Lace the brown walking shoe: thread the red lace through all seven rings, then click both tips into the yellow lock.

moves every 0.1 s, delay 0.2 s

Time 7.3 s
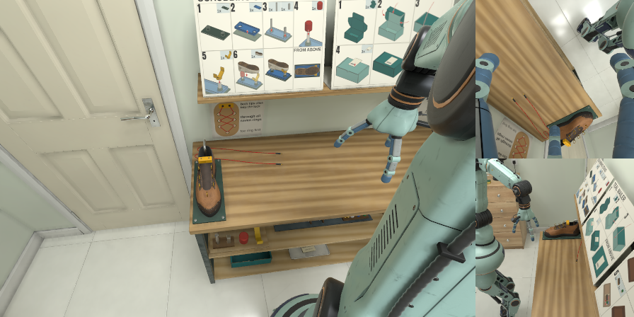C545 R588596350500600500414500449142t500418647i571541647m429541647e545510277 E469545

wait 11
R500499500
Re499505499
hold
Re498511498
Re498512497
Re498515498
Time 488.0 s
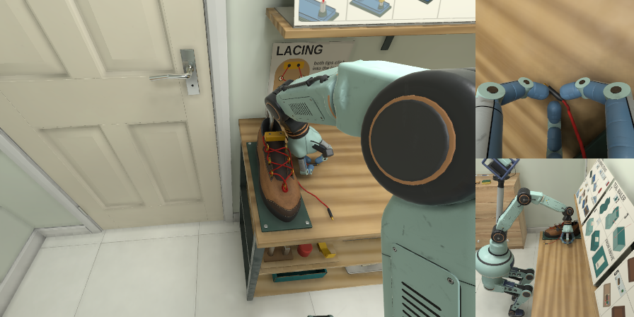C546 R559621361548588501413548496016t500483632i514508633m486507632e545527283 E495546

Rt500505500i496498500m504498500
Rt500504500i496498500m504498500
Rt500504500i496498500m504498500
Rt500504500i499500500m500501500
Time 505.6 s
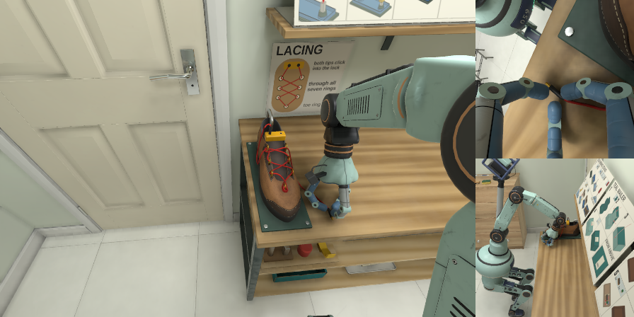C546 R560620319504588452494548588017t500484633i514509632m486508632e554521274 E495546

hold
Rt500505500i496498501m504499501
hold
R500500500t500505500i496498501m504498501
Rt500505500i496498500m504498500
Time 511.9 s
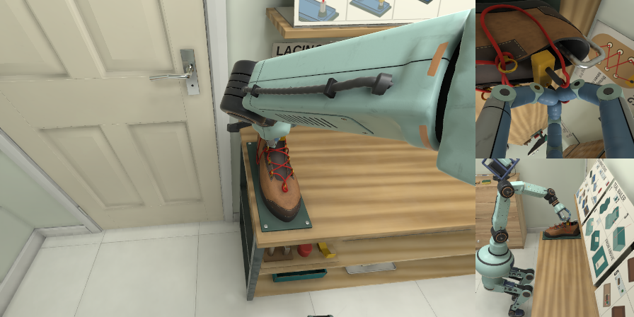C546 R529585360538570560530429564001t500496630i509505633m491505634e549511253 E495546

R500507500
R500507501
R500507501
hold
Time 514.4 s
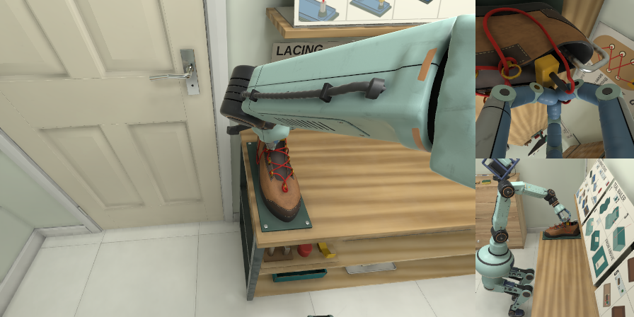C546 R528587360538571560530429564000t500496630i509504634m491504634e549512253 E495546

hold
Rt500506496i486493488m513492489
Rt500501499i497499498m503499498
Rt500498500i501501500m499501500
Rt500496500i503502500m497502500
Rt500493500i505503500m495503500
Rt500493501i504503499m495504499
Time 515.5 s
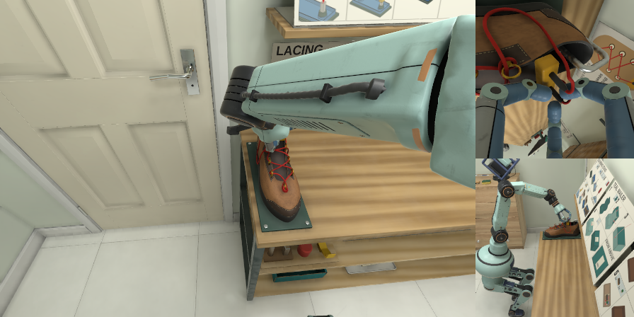C546 R528587360538571560530429564014t500487632i513507633m486508633e549512253 E495546

Rt500499500
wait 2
R500495499
R499489498t500498501i501501500m499501500
R498482496
R496476494t500498500
R495472490499500500500
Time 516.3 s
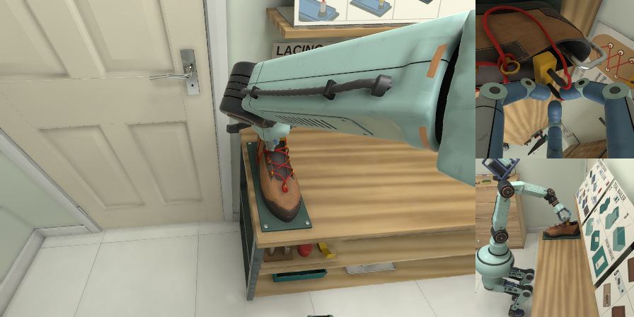C546 R528584360538570560530429564014t500485632i513508633m487508633e549511252 E495546

R497470487498499501500
R512475483494496504500
R528483480489494507500
R539491479486492509500
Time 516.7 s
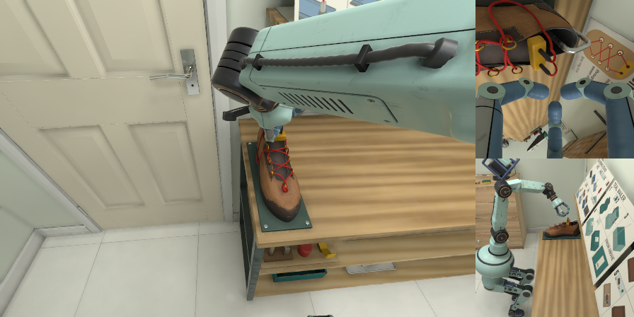C546 R527573356537571559530430565017t500483632i514508633m486509633e552510248 E495546

R544496480485491511500
R546498480485491511500
R544498481485491510500
R536499485487492509500
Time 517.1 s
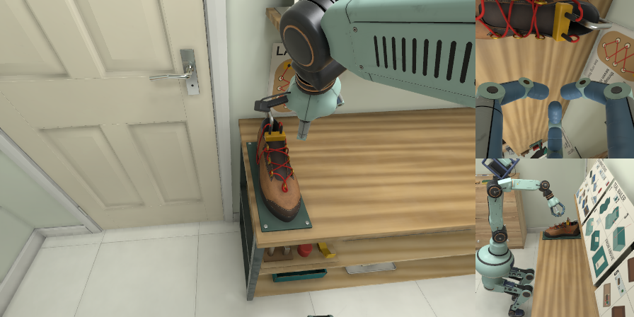C546 R542569347521585548530448580017t500483632i514508633m486509633e557508234 E495546

R526499489490494507500
R514500494494497503500
hold
hold
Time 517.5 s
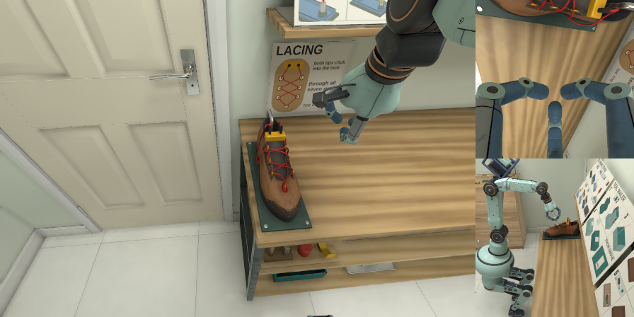C546 R558568340504594533526467591017t500483632i514508633m486509633e552507231 E495546

R500500501500500500500
hold
R500500500
hold
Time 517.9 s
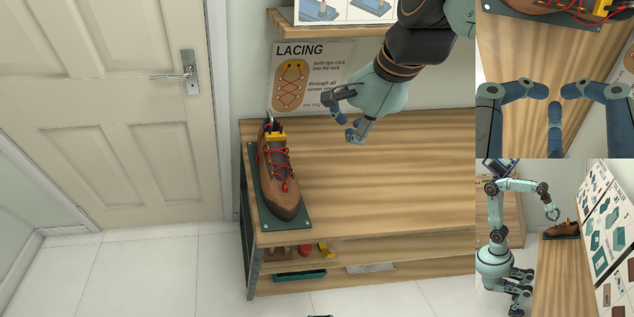C546 R559568339503595531526469592017t500483632i514508633m486509633e552508232 E495546

hold
hold
hold
hold
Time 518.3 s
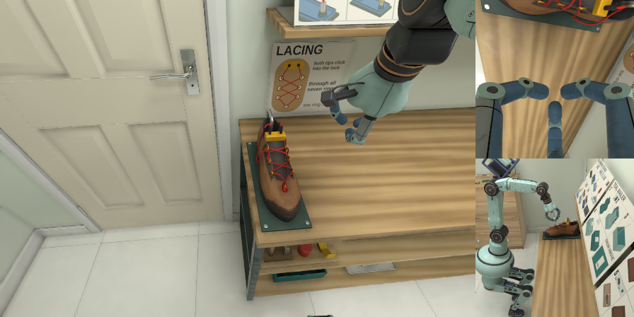C546 R559568339503595531526469592017t500483632i514508633m486509633e552508232 E495546

hold
hold
hold
hold
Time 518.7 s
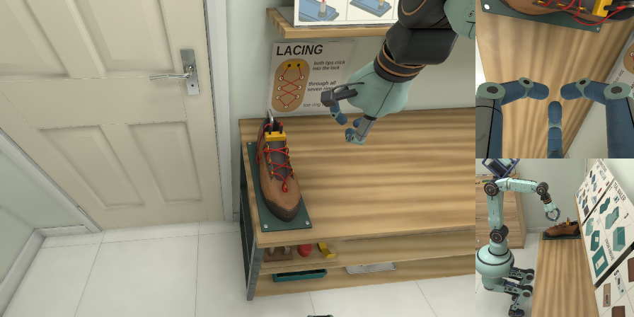C546 R559568339503595531526469592017t500483632i514508633m486509633e552508232 E495546

done
